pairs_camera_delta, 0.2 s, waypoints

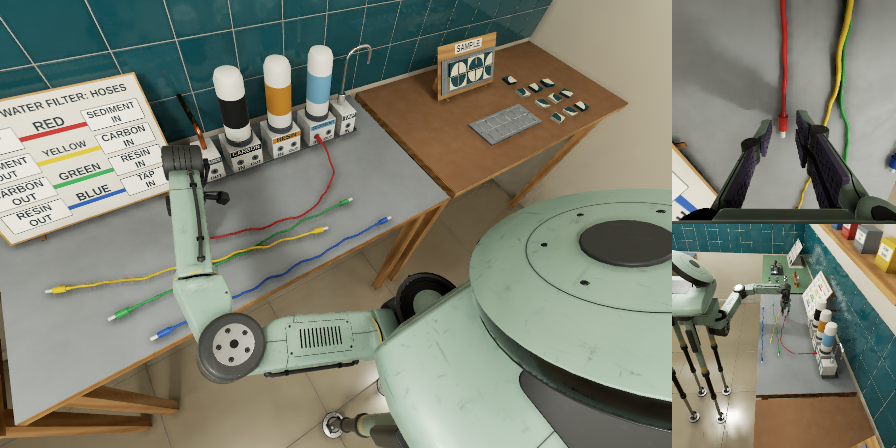R -363 22 796, -27 57 78, 36 81 -47, 30. Base. Camera 1616, 11 -54 -83

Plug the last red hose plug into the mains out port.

position x=-3 y=+16 z=+25 rotation rx=-0.8 ry=+0.5 rz=+0.8 | base forward=+0 left=+0 turn_left=+0.0
